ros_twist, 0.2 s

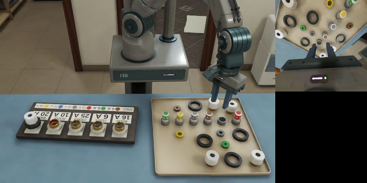R 480 262 112, 1 0 -100, -77 -64 0, 35. Base. Camera 1145 -11 710, -77 0 -64, 1 100 -1

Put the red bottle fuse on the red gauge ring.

twist: {linear: {x: -0.010, y: 0.212, z: -0.037}, angular: {x: 0.01, y: 0.00, z: 0.27}}
gripper: {position: 0.035}
cmd_vel: {linear: {x: 0.000, y: 0.000}, angular: {z: 0.00}}
